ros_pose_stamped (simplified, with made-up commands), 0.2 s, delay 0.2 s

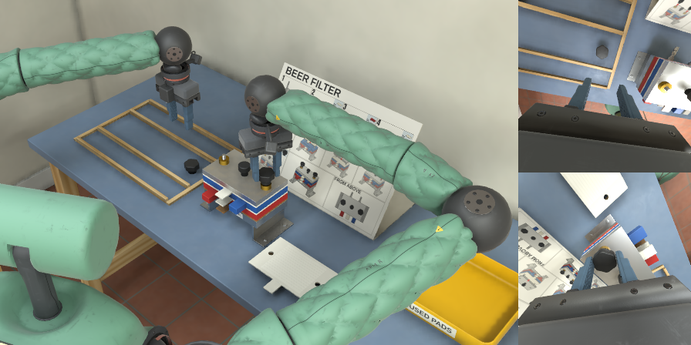R 673 -150 175, 0 0 -100, -63 78 0, 40. L 787 111 193, 0 0 -100, -42 -91 0, 48. Camera -460 -528 1145, 73 26 -63, 32 -95 -1
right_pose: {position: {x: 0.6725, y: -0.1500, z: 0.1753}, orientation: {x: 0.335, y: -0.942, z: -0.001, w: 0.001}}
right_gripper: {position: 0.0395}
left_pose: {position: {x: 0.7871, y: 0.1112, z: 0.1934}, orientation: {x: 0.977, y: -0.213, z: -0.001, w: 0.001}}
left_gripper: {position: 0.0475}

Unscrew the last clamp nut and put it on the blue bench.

right_pose: {position: {x: 0.6736, y: -0.1503, z: 0.1759}, orientation: {x: 0.335, y: -0.942, z: -0.001, w: 0.002}}
right_gripper: {position: 0.0545}
left_pose: {position: {x: 0.7870, y: 0.1110, z: 0.1934}, orientation: {x: 0.977, y: -0.213, z: -0.001, w: 0.001}}
